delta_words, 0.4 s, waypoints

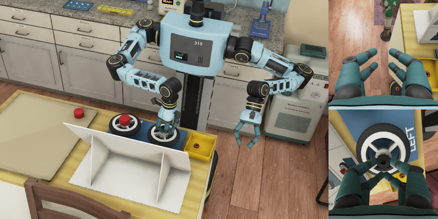R 54 1006 1063, -1 100 1, 63 0 78, 22, tips 19 -18 131, 19 20 131, -19 7 130, -19 -4 131. L 359 971 961, -21 76 -61, -95 0 32, 24, tips 19 20 130, 19 -21 131, -19 -20 131, -19 20 131. Base. Camera 1112, 3 64 76, 100 -4 0

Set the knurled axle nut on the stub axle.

R left 17 down 2 near 6 cw 59 close 15t500513495i500479492m500483491r500518490 L right 0 open 1i500499500m500500500r500501500 B500500500
